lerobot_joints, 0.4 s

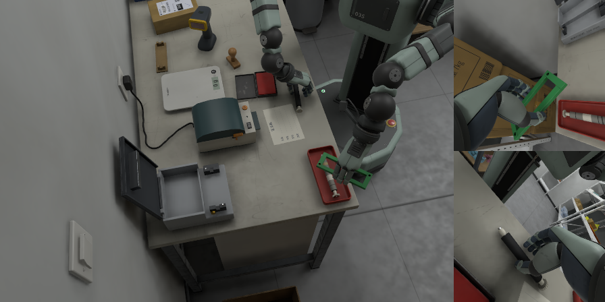R joints 123 26 38 103 20 -50 -134, 405 -99 19, 2 2 -100, -68 73 0, 30, tips 13 17 105, 18 60 106, 3 60 106, -10 61 103. L joints 128 12 36 60 42 -25 -30, 683 190 179, -1 0 -100, -100 -2 1, 43, tips 13 -13 104, 17 -68 105, 4 -68 106, -10 -67 102. Torso joints 618. Base. Camera 1225 292 1153, -37 -35 -86, -58 81 -8
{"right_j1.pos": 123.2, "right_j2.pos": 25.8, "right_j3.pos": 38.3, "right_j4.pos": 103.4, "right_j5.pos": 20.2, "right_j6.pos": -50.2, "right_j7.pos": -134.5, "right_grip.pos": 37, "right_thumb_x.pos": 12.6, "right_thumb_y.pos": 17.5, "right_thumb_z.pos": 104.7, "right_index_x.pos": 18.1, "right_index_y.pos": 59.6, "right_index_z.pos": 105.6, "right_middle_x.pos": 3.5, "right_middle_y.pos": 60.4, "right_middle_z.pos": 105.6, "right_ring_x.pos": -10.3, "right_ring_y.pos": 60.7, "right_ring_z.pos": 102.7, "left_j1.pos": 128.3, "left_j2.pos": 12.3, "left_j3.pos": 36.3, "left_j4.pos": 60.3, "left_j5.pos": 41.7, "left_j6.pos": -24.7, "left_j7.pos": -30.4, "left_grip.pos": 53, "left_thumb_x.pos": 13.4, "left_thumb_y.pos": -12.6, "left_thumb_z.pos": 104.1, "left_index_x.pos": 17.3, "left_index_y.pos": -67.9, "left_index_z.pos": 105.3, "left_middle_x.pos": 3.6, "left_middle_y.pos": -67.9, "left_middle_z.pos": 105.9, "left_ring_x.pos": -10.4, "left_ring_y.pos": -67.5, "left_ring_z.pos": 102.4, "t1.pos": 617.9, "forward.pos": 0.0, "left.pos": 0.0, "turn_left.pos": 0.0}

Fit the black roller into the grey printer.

{"right_j1.pos": 125.4, "right_j2.pos": 25.5, "right_j3.pos": 39.3, "right_j4.pos": 102.7, "right_j5.pos": 20.8, "right_j6.pos": -53.3, "right_j7.pos": -132.8, "right_grip.pos": 56, "right_thumb_x.pos": 12.6, "right_thumb_y.pos": 10.8, "right_thumb_z.pos": 104.6, "right_index_x.pos": 18.1, "right_index_y.pos": 68.0, "right_index_z.pos": 105.6, "right_middle_x.pos": 3.4, "right_middle_y.pos": 68.6, "right_middle_z.pos": 105.6, "right_ring_x.pos": -10.3, "right_ring_y.pos": 68.8, "right_ring_z.pos": 102.4, "left_j1.pos": 128.3, "left_j2.pos": 12.2, "left_j3.pos": 36.3, "left_j4.pos": 60.3, "left_j5.pos": 41.6, "left_j6.pos": -24.7, "left_j7.pos": -30.4, "left_grip.pos": 35, "left_thumb_x.pos": 13.4, "left_thumb_y.pos": -33.8, "left_thumb_z.pos": 100.2, "left_index_x.pos": 16.7, "left_index_y.pos": -55.7, "left_index_z.pos": 104.2, "left_middle_x.pos": 4.2, "left_middle_y.pos": -62.7, "left_middle_z.pos": 105.0, "left_ring_x.pos": -10.2, "left_ring_y.pos": -64.4, "left_ring_z.pos": 102.2, "t1.pos": 617.9, "forward.pos": 0.0, "left.pos": 0.0, "turn_left.pos": 0.0}
